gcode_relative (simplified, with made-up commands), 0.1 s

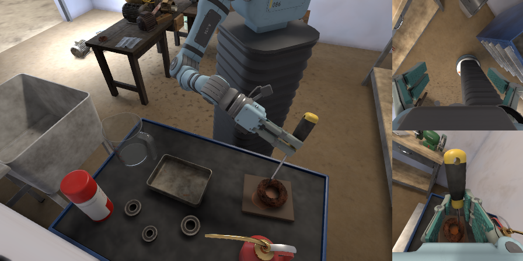R 525 -260 176, 76 55 -35, 65 -61 46, 26. L 553 212 316, 0 0 -100, 0 -100 0, 120. Camera 753 -587 603, -63 22 -75, 36 93 -3

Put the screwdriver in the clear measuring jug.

T1 G91 G1 X-3.0 Y-11.0 Z-4.1 A-5.5 B0.9 C2.8 S0.0
